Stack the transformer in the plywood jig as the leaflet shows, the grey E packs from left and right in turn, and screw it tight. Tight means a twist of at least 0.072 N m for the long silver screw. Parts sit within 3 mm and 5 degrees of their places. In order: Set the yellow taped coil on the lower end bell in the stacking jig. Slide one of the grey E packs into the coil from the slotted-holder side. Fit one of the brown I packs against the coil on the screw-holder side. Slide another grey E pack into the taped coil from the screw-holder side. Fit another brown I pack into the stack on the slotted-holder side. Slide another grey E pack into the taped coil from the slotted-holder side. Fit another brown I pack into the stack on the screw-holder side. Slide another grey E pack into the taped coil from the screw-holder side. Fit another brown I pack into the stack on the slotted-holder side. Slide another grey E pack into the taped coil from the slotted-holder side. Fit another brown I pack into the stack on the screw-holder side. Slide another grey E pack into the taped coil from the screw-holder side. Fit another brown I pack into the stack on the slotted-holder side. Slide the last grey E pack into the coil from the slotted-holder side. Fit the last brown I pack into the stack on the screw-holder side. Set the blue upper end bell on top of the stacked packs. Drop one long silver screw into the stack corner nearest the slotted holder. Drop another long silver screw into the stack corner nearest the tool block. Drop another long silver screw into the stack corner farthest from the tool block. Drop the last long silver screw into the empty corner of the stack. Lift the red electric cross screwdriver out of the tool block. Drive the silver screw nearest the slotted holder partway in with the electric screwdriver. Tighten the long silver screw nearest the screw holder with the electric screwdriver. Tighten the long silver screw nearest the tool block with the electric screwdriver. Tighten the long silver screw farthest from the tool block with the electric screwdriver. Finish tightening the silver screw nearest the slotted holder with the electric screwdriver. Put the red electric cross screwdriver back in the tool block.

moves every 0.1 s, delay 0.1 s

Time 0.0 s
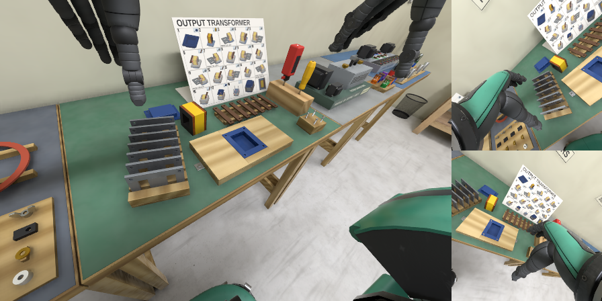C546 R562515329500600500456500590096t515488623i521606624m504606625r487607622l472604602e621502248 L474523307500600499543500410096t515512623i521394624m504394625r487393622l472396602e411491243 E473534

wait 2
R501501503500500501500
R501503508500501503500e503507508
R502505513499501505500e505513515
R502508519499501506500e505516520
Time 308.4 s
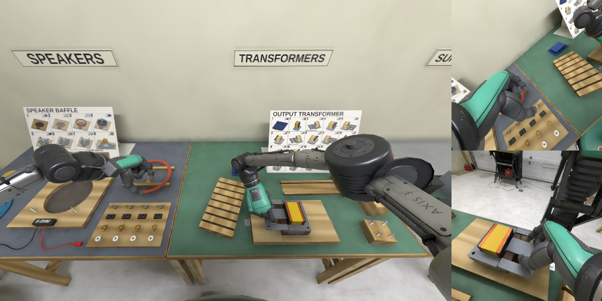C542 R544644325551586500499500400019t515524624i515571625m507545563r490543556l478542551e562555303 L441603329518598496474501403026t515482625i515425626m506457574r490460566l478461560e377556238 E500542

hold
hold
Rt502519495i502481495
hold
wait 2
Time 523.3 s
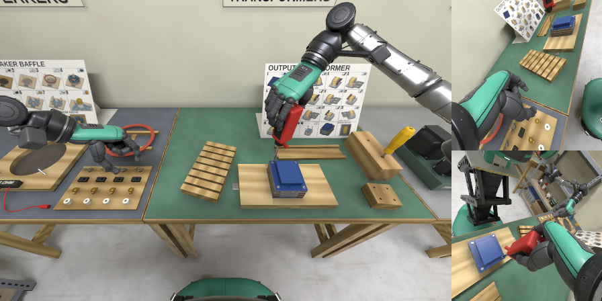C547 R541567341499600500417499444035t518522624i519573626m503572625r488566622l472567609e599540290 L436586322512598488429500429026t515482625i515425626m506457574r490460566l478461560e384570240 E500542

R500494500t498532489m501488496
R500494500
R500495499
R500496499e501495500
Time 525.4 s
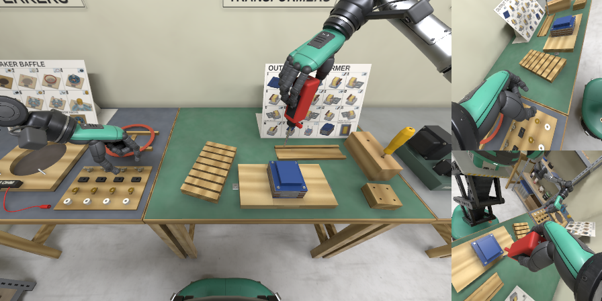C547 R550549346501600501408501460036t514522624i520572626m503574625r488566622l472567609e600532289 L436586322512598488429500429026t515482625i515425626m506457574r490460566l478461560e384570240 E500542

R531473513501519500500
R532476512501519499500e510486490
R532480511501519499500
R533483510501519499500
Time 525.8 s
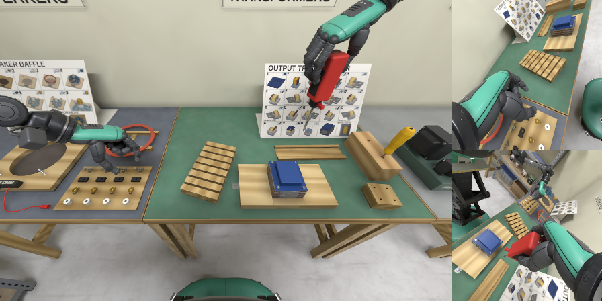C547 R564540352502600502401502488036t514522624i520572626m503574625r488566622l472567609e604526286 L436586322512598488429500429026t515482625i515425626m506457574r490460566l478461560e384570240 E500542

R532486509500519499500
R532488509500519500500
R532491509501519500500
R532493508501519499500
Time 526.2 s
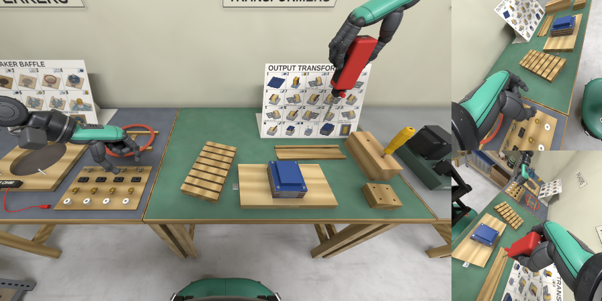C547 R578535356503600501401503516036t514522624i520572626m503574625r488566622l472567609e608524283 L436586322512598488429500429026t515482625i515425626m506457574r490460566l478461560e384570240 E500542

R532496507501519499500
R532498506501519499500
R532500506500519499500
R531502506500519500500e509499489
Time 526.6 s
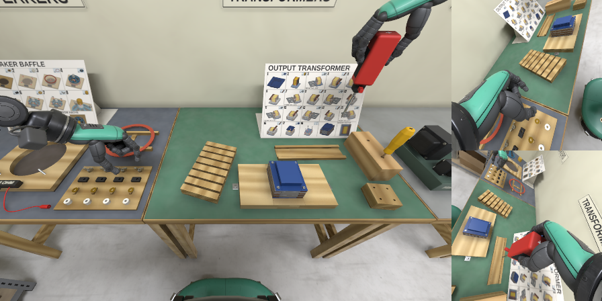C547 R592534360504600501410504544036t514522624i520572626m503574625r488566622l472567609e611524279 L436586322512598488429500429026t515482625i515425626m506457574r490460566l478461560e384570240 E500542

R531504506501519500500e510500488
R531505506501519500500e509501489
R530508506500519500500e507503490
R530510506500519500500e507503491
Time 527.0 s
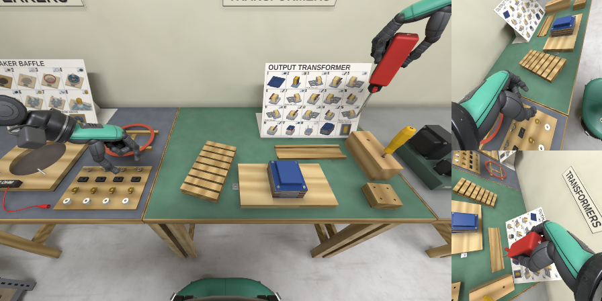C547 R606537362504600500426503567036t514522624i520572626m503574625r488566622l472567609e615524274 L436586322512598488429500429026t515482625i515425626m506457574r490460566l478461560e384570240 E500542

R529512505501519500500e509503489
R529514505501519499500
R528515505501519500500
R527518505501519500500
